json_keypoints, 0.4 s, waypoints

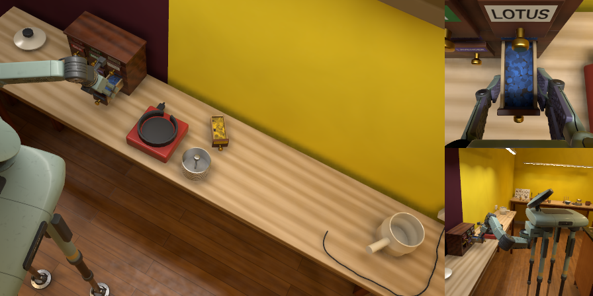R 654 -110 86, 45 -13 -88, -30 -96 0, 53. Base. Camera -261 -571 1377, 51 -1 -86, 19 -97 12
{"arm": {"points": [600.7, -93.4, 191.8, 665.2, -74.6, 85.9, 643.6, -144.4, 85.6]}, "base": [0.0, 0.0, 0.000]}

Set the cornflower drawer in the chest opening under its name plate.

{"arm": {"points": [623.1, -100.3, 191.3, 686.5, -86.1, 85.5, 667.7, -147.0, 85.3]}, "base": [0.0, -0.1, 0.000]}
